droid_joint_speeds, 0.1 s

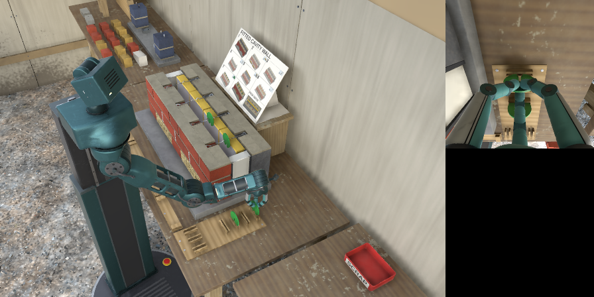R joints -64 41 63 39 -92 109, 248 506 848, 0 0 -100, 78 -63 0, 4, tips 0 -10 153, 8 5 153, -9 5 153. Torso joints 652. Base. Camera 1075 -298 2245, -58 44 -68, 60 80 0

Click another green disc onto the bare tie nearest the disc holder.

[-0.04, 0.19, 0.21, 0.02, -0.29, 0.28, 1.00, 0.000, 0.000, 0.000, 0.000, 0.000, 0.000, 0.000, 0.000, 0.000, 0.000, 0.000, 0.000, 0.00]
